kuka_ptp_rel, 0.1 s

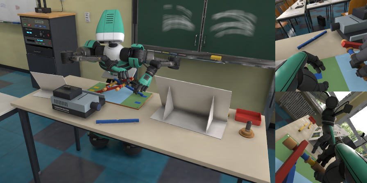R joints 111 14 -86 107 61 -40 24, 454 232 102, 28 34 -90, 13 91 38, 16, tips 15 29 124, 24 60 126, 6 60 125, -10 42 56, -22 41 51. L joints 144 103 -114 122 97 -60 29, 487 329 71, -1 -44 -90, -100 -1 1, 28, tips 14 -25 125, 23 -68 126, 6 -68 125, -10 -41 66, -21 -39 59. Torso joints 113. Base. Camera 1822 748 715, -87 -27 -42, -30 95 2

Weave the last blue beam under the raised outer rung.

R: GRIP(0.9)
L: PTP_REL {A1 -1.33, A2 -4.59, A3 -0.11, A4 -3.40, A5 -1.92, A6 1.55, A7 2.94}
